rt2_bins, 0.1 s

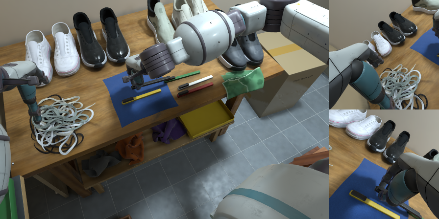R 715 54 824, 6 4 -100, 98 -18 5, 6, tips 22 44 153, 30 71 154, 6 70 154. L 730 370 963, 0 1 -100, -90 43 1, 119, tips 22 14 152, 30 -130 154, 6 -130 154. Base. Camera 196 320 1495, 44 -35 -83, -60 -80 1

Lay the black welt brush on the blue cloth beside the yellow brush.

0 128 139 128 129 128 127 255 128 128 128 128 128 128 128 128 128 128 128 128 128 128 128 0 128 128 128 128 128 128 128 128 128 128 128 128
